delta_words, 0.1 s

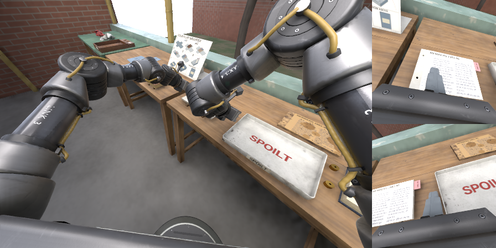R 220 381 445, 61 60 51, 64 0 -77, 0. L 30 382 672, 61 60 51, 64 0 -77, 0. Base. Head 6 46. Camera 501, 0 72 70, 100 0 0

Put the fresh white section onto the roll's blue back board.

R left 1 up 1 near 1 tipaway 0 L up 1 near 1 tipaway 0 open 1 B551500511
